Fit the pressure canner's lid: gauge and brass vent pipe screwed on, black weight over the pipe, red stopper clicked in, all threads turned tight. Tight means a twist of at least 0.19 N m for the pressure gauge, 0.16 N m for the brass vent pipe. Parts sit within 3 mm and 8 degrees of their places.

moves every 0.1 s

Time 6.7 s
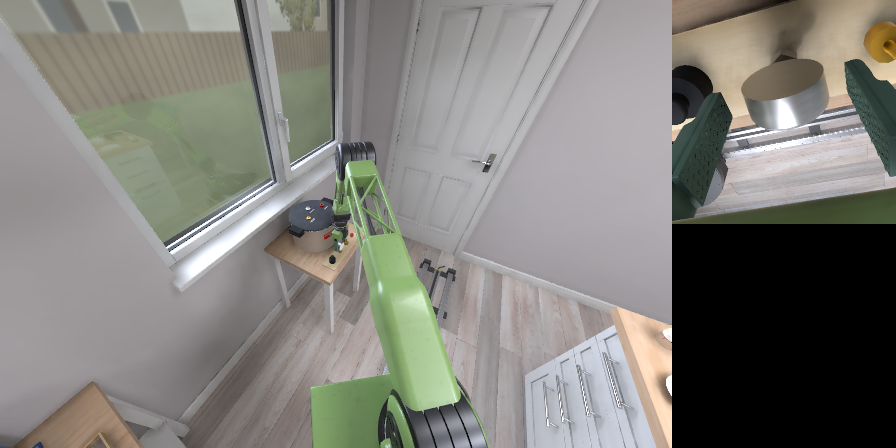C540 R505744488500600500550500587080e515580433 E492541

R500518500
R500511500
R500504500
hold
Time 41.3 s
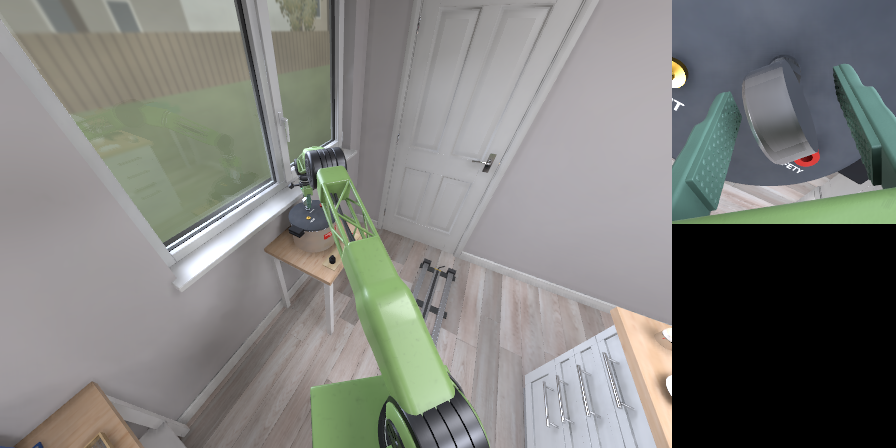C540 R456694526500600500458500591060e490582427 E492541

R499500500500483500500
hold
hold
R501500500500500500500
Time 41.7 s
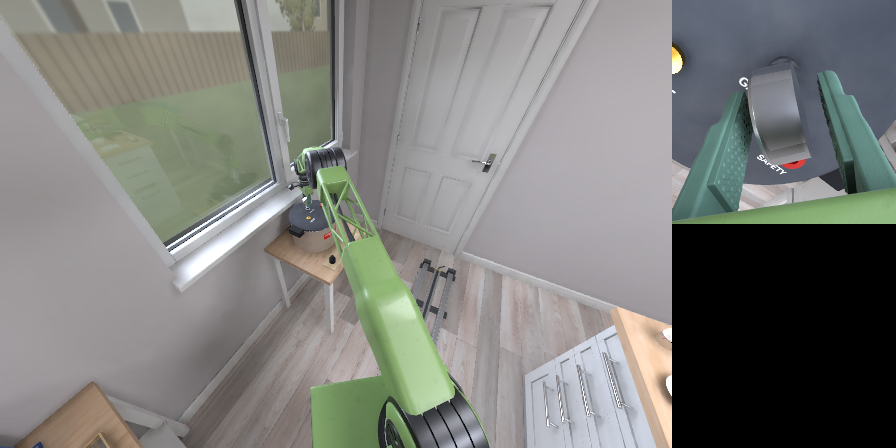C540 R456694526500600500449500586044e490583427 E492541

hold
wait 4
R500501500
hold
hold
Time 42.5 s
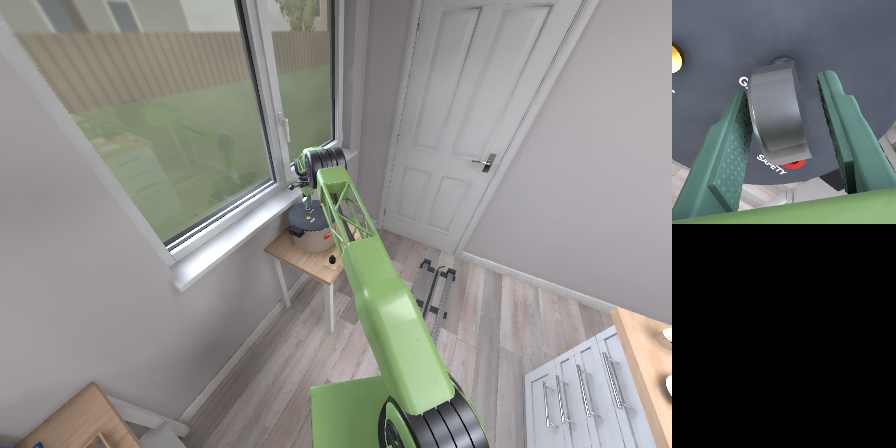C540 R456694526500600500449500586044e490583427 E492541

hold
R500500500500500500460
R500500500500500500460
R500500500500500500460
R500500500500500500465
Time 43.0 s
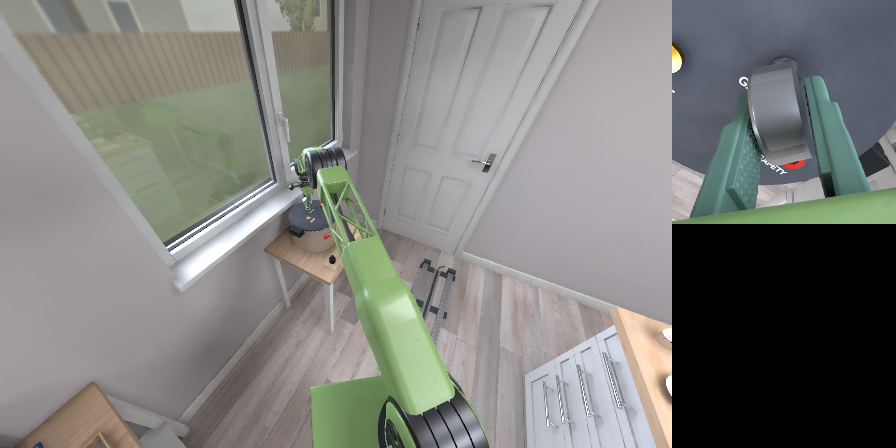C540 R456694526500600500449500586022e490583427 E492541

hold
hold
R499500500500501500500
R499500500500508500500
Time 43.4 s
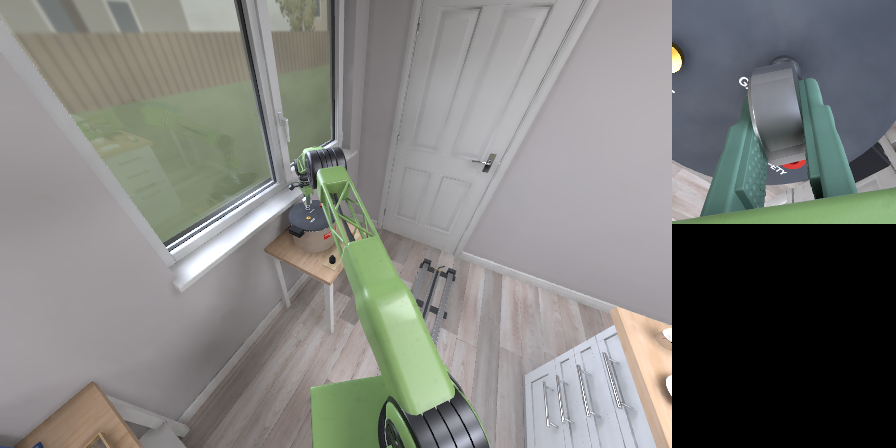C540 R456694526500600500449500586021e490583427 E492541

R500500500500517500500
R500500500500527500500
R500500500500535500500
R500500500500539500500
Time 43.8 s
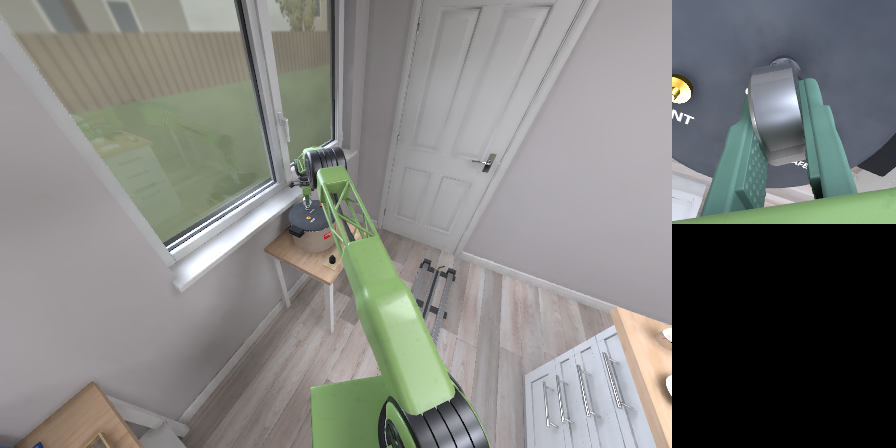C540 R456694526500600500484500599021e490583427 E492541

R500500500500539500500
R499500500500539500500
R499500500500540500500
R500500500500540500500
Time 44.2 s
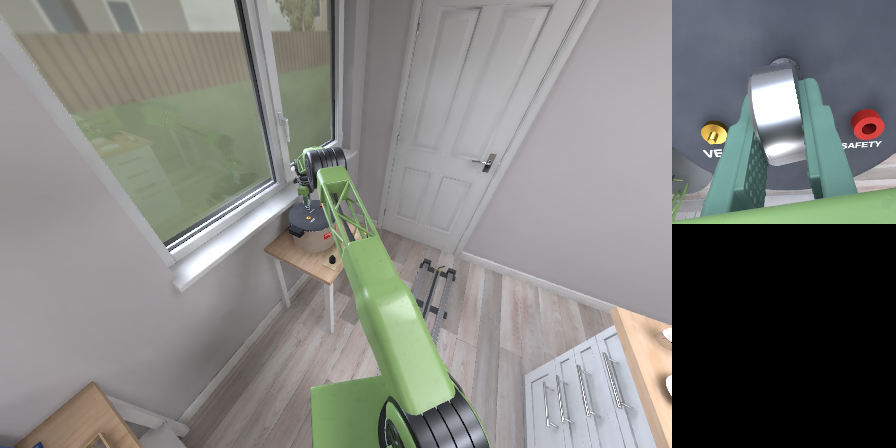C540 R456694526500600500542500591021e490582427 E492541

R500500500500539500500
R500500500500539500500
R500500500500540500500
R500500500500540500500
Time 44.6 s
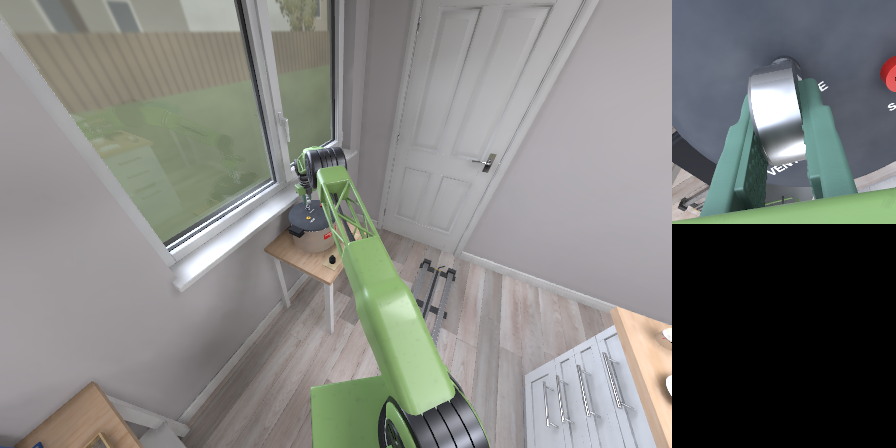C540 R456694526500600500585500552021e490582427 E492541

R500500500500539500500
R500500500500539500500
R500500500500539500500
R500500500500540500500
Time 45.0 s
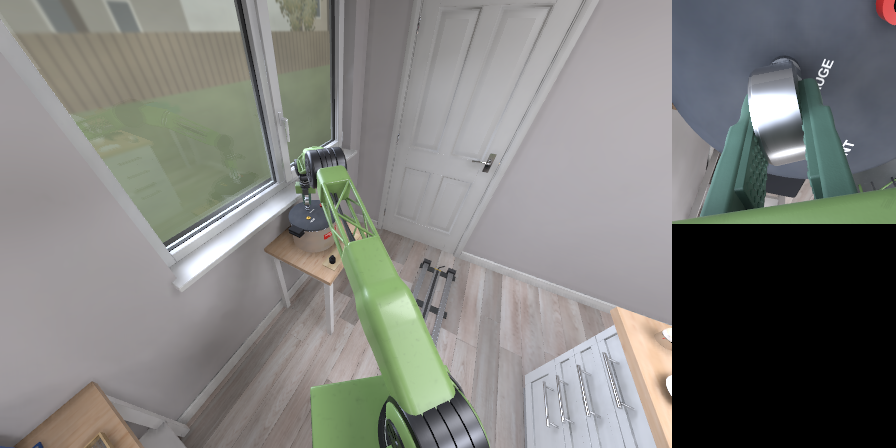C540 R456694526500600500600500496021e490582427 E492541

R500500500500540500500
R500500500499539500500
R500500500499539500500
R500499500500540500500
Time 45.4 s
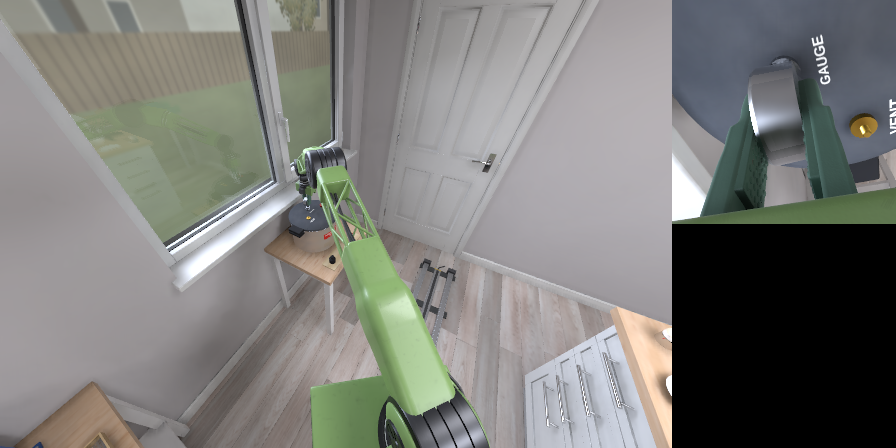C540 R456694526500600500581500441021e490582427 E492541

R500499500499540500500
R500499500499539500500
R500499500500539500500
R500499500500539500500
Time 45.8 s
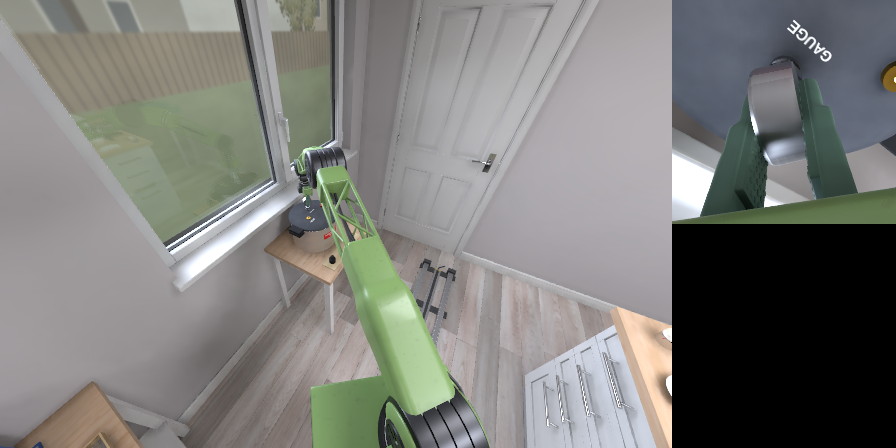C540 R456694526500600500534500406021e490582427 E492541

R500499500499540500500
R500499500500540501500
R500499500500539501500
R500499500499539501500
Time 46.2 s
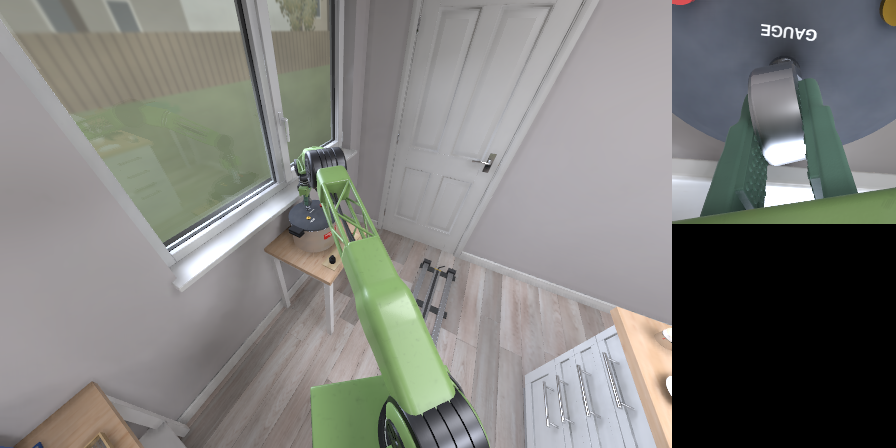C540 R456694526500600500476500403021e490582427 E492541

R500499500500539501500
R500499500500540501500
R500499500500538501500
R500499500500531501500
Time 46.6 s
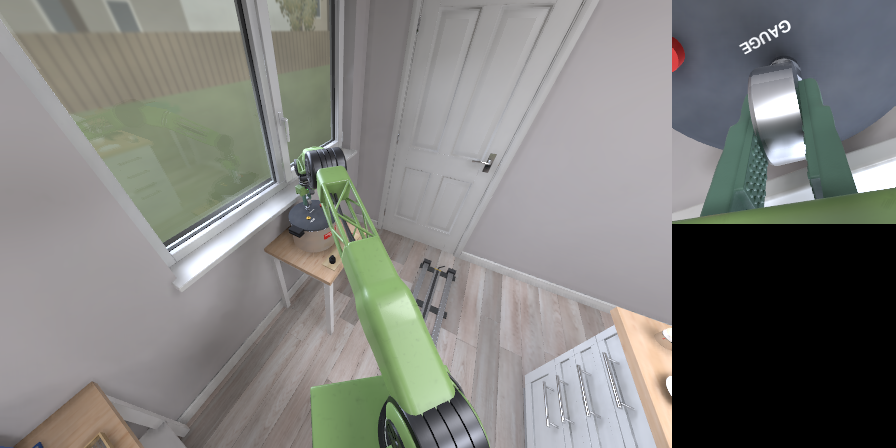C540 R456694526500600500427500432021e490582427 E492541

R500500500500522501500
R500500500500512501500
hold
hold
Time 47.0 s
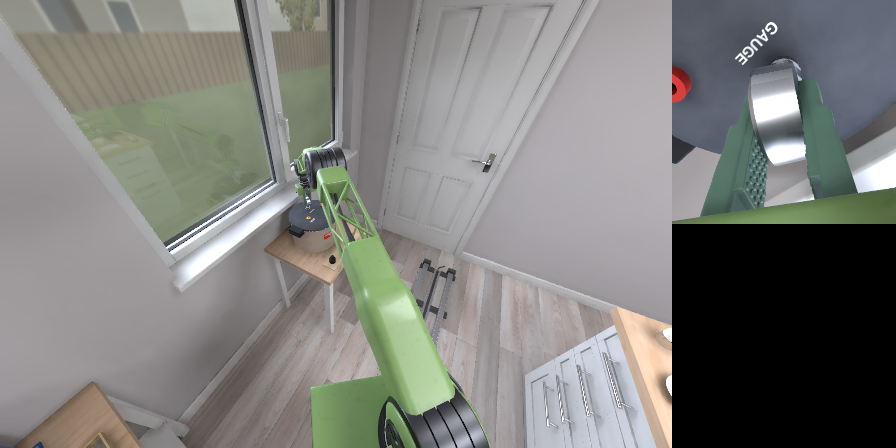C540 R456694526500600500414500449021e490583427 E492541

R500500500500500501511
hold
hold
hold
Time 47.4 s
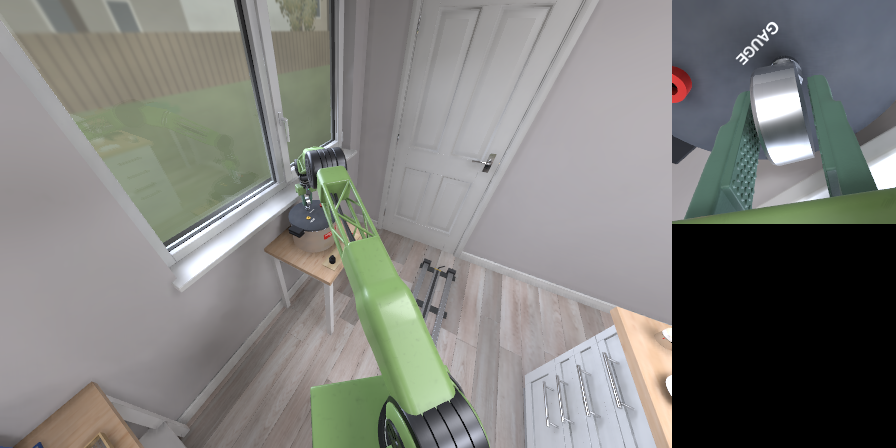C540 R456694526500600500414500449032e490582427 E492541

R499500499500499500536
R499500499500492500500
R500500500500483500500
R500500501500473500500
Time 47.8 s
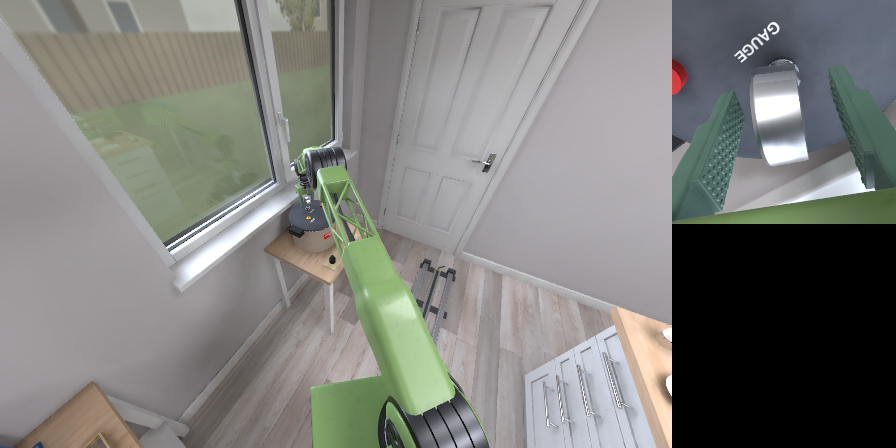C540 R456694526500600500421500438066e490582427 E492541

R500500500500466500500
R500500500500463500500
R500500500500462500500
R500500500500462500500
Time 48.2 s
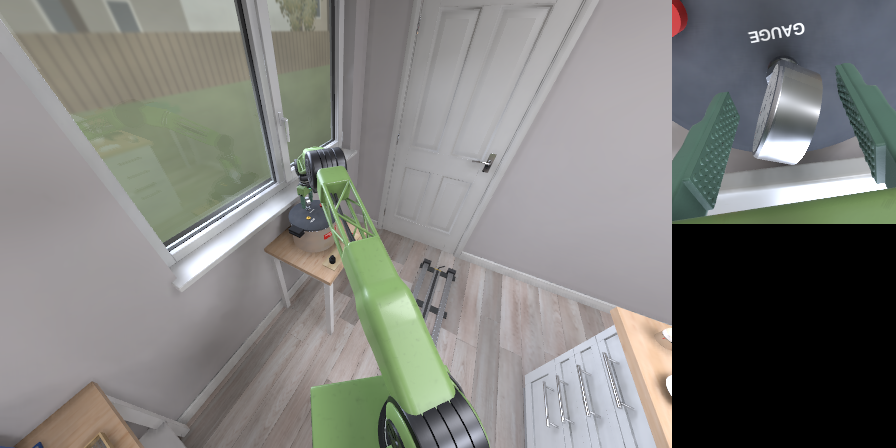C540 R456694526500600500464500407068e490583427 E492541

R500500500500462500500
R500500500500462500500
R500500500500462500500
R500500500500462500500
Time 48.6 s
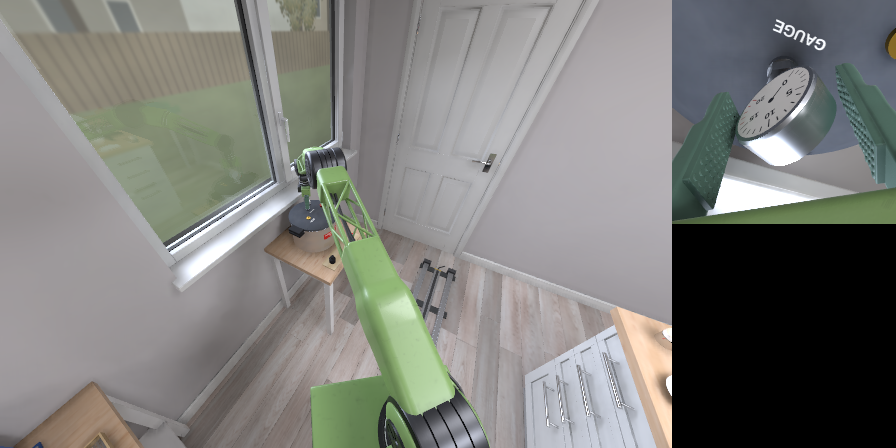C540 R456694526500600500520500402068e490583427 E492541

R500500500500462500500
R500500500500462500500
R500500500500462500500
R500500500500462501500
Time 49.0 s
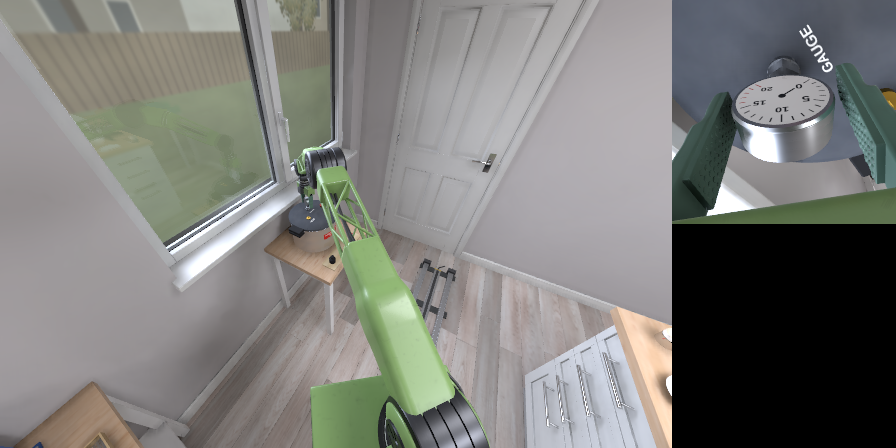C540 R456694526500600500569500428068e490583427 E492541

R500500500500462501500
R500500500500462500500
R500499500500462500500
R500500500500462500500
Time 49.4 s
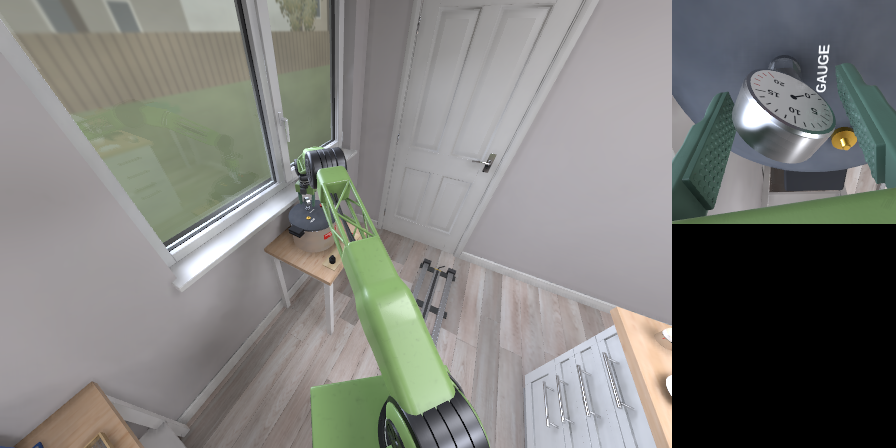C540 R456694526500600500597500477068e490583427 E492541

R500500500500462500500
R500500500501462500500
R500501500501464500476
R500500499500470500500
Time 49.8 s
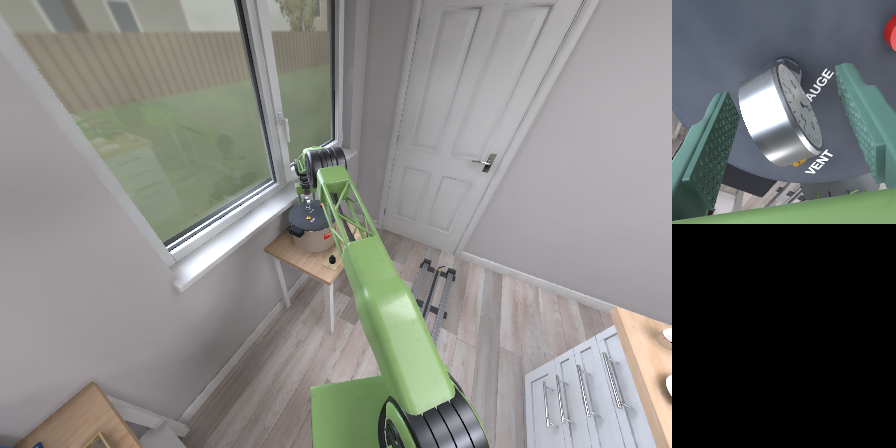C540 R456694526500600500595500532068e490582427 E492541

R500500500500478500500
R500500500500488500500
R500500500
hold
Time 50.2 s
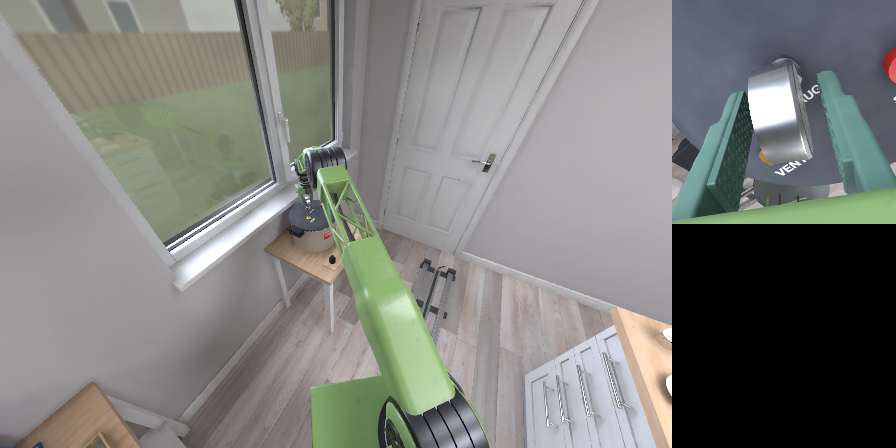C540 R456694526500600500586500551044e490582427 E492541

hold
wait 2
R500500500500500500460
R500500500500500500460
R500500500500500500460
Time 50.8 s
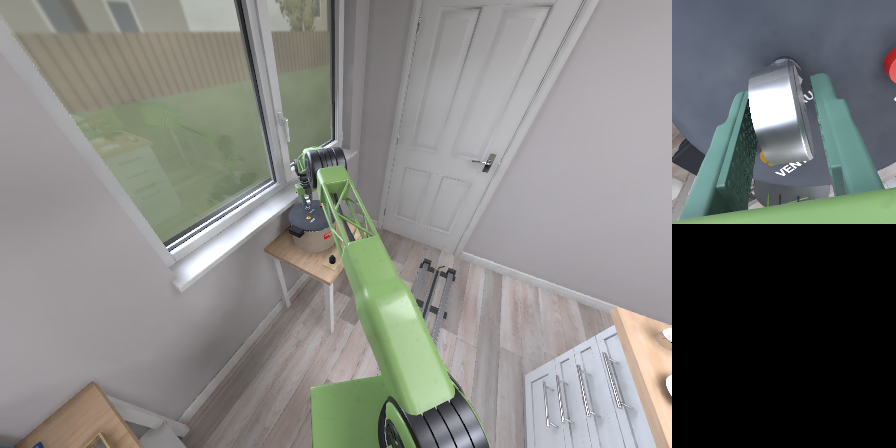C540 R456694526500600500586500551029e490582427 E492541

hold
hold
hold
R500500500500504500500
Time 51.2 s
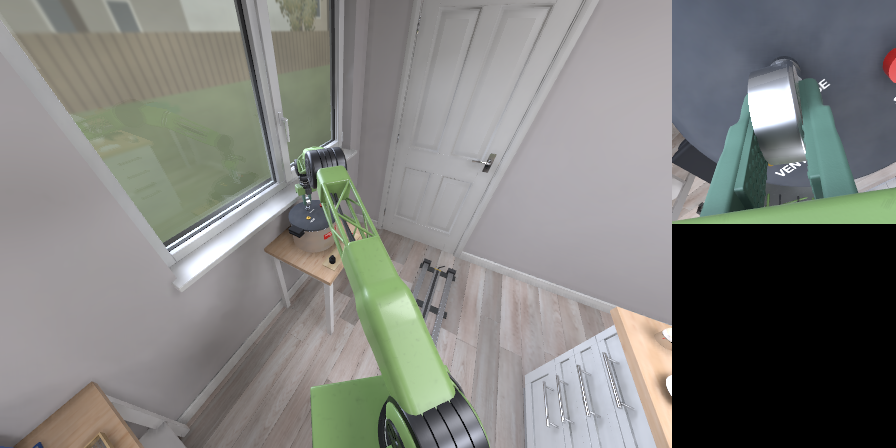C540 R456694526500600500586500551021e490582427 E492541

R500500500500512500500
R500500500500522500500
R500500500500530500500
R500500500500535500500
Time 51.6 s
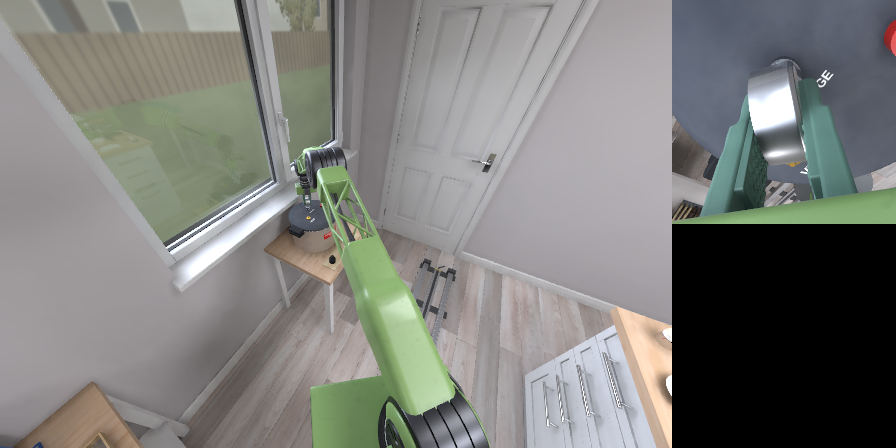C540 R456694526500600500597500524021e490582427 E492541

R500500500500536500500
R500500500499537500500
R500500500499537500500
R500500500500533500500
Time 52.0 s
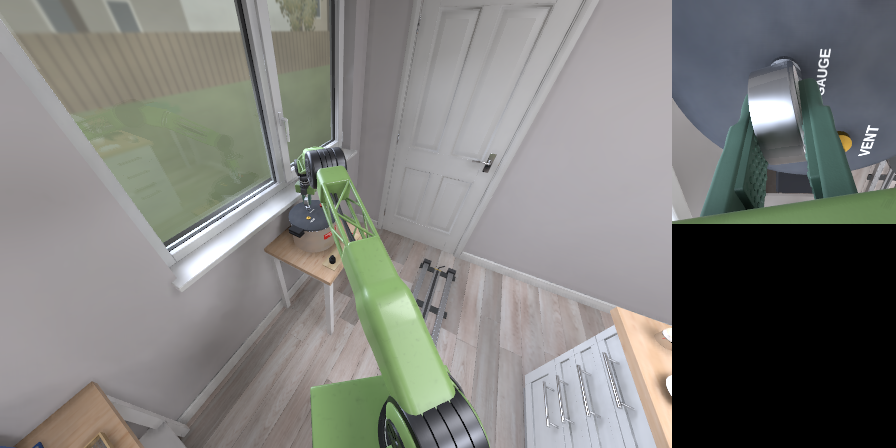C540 R456694526500600500595500470021e490582427 E492541

R500500499500526500500
R500500499499517500500
R500500500499509500500
hold
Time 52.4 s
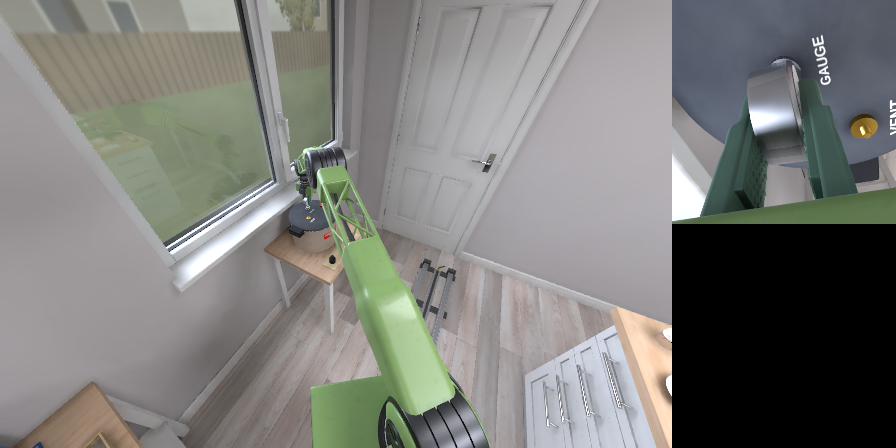C540 R456694526500600500585500447021e490582427 E492541

hold
R500500500500502500515
hold
hold
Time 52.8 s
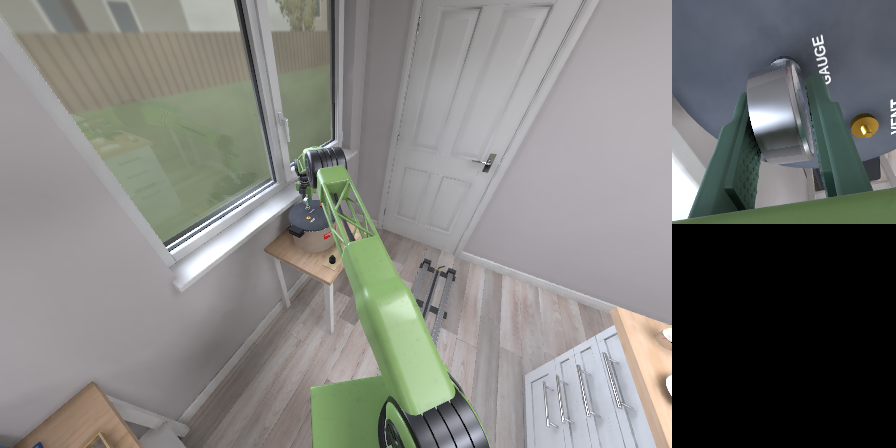C540 R456694526499600500585501447036e490582427 E492541

hold
hold
hold
R500491500
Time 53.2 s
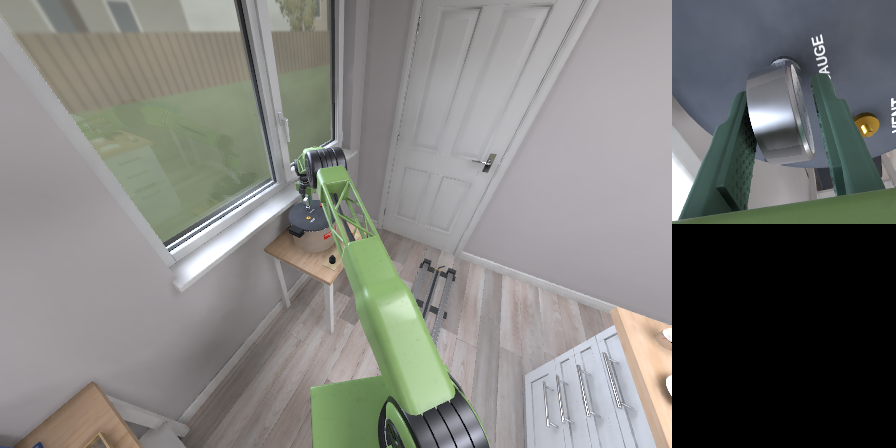C540 R456694526500600500584500446036e490582427 E492541

R500480500
R500469499
R501467499
R505472498500497500500
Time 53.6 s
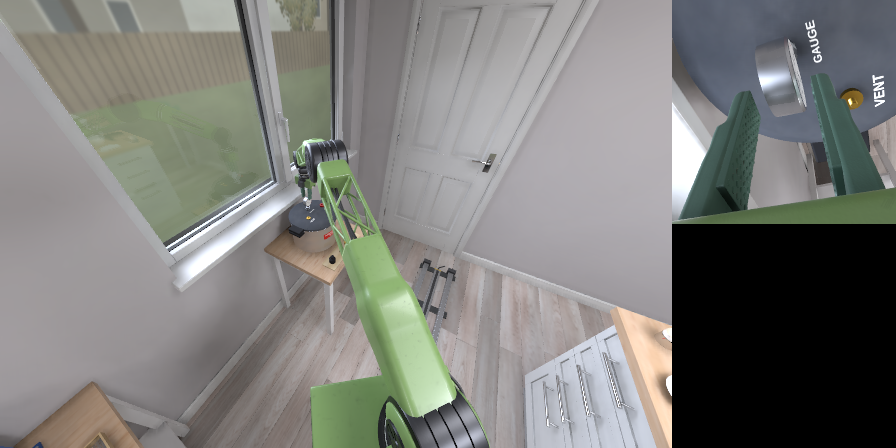C540 R456682526500600500584501446036e491575425 E492541

R511482496500494500508
R518495493500490500500
R525506490500487500500
R530514489500484500500
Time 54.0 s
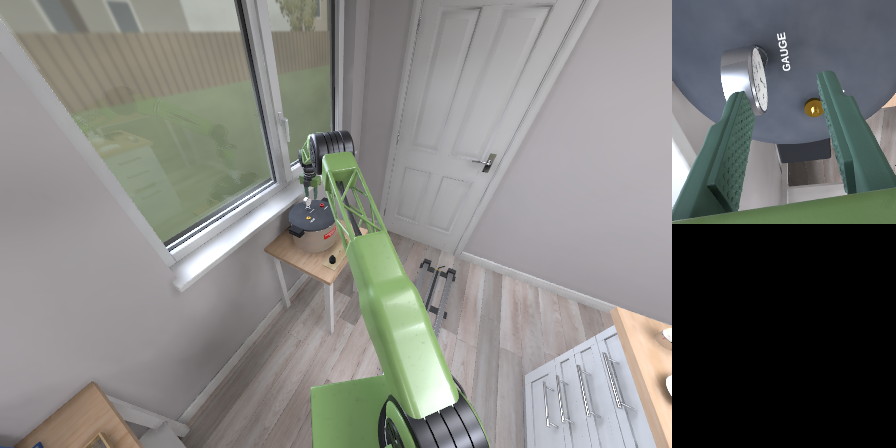C540 R465681522499600500592501461044e496568423 E492541

R532516487500482500500
R532518486499482500500
R532517487499482499500
R533517488500482499500
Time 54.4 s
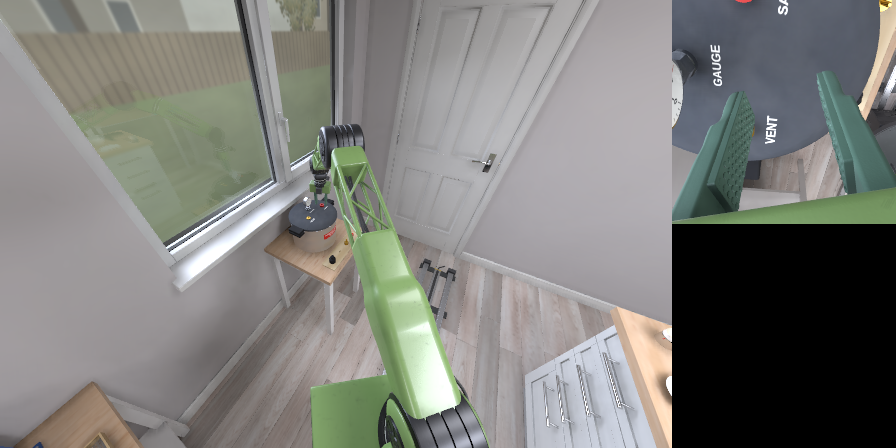C540 R479688517500600500599500487044e503563423 E492541

R532517487500482500500
R532517487500483500500
R532518487500483500500
R532517487500482500500
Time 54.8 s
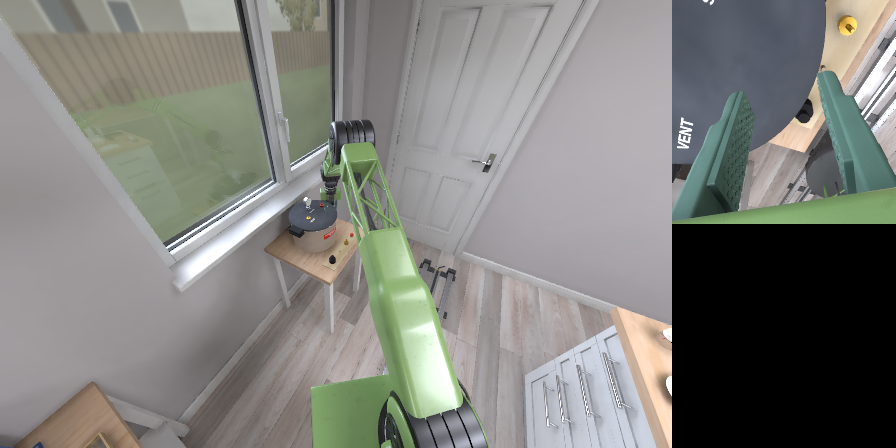C540 R493696511500600500599500514044e511560424 E492541

R533517487500482500500
R532517487500482500500
R532517487500482500500
R531518488500483500500
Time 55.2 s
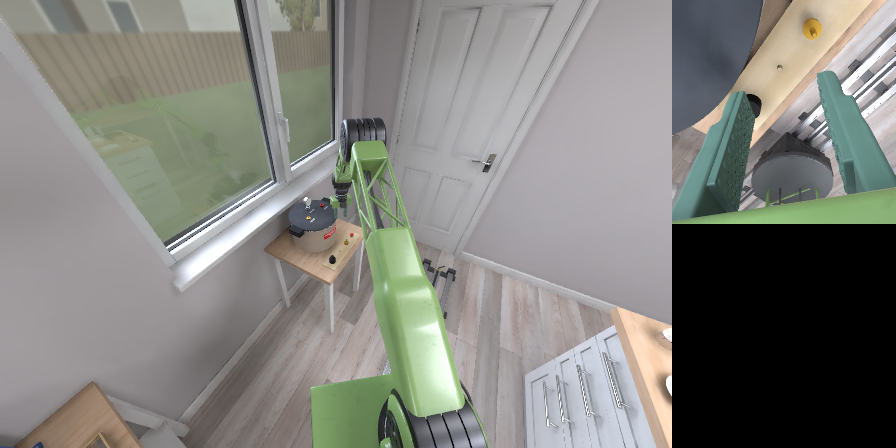C540 R507703506499600500592501540044e519559425 E492541

R530519488500483500500
R528522489500482499500
R525524490500482499500
R520528493500482500500
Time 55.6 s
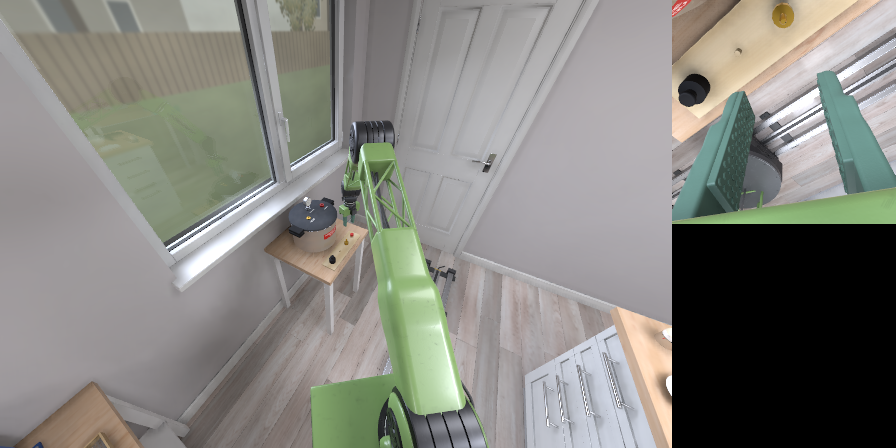C540 R518713502500600500578500563044e526561427 E492541

R516532496500482500500
R509539499500483500500
R501543503500483500500
R495542506500486500500
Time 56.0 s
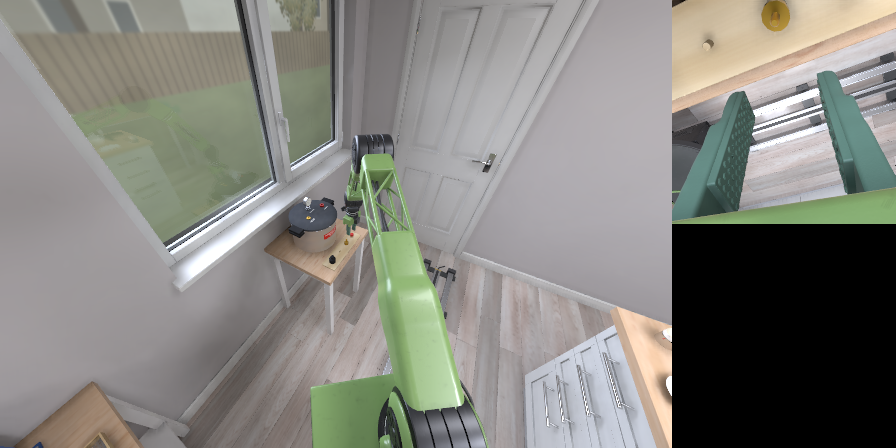C540 R521730502499600500559501581044e528573432 E492541

R490537508500489500500
R489527507500493500500
R491519505500496500500
R495509502
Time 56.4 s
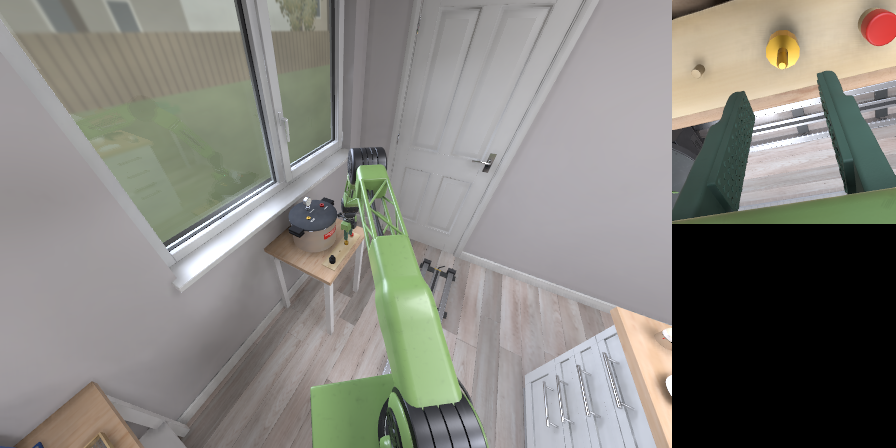C540 R517741504499600499551501586044e525585436 E492541

hold
R500499500501500500500
hold
hold
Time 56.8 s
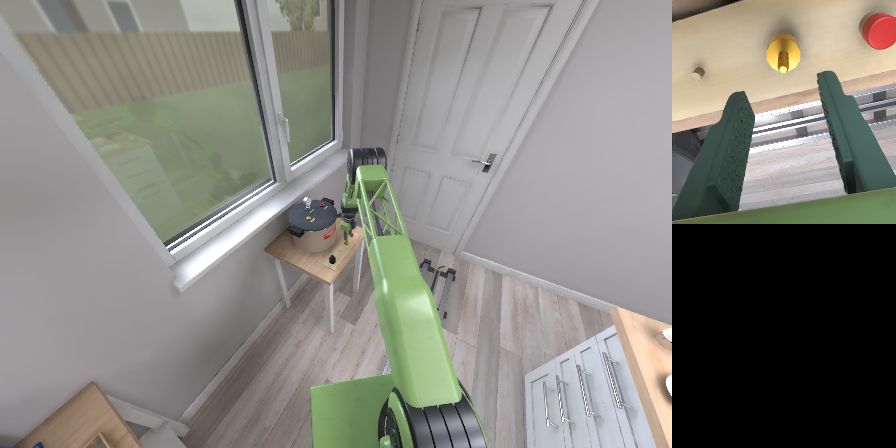C540 R517741504500600500551500586044e525585436 E492541

R498506503
R495513504
R495520504
R497522502
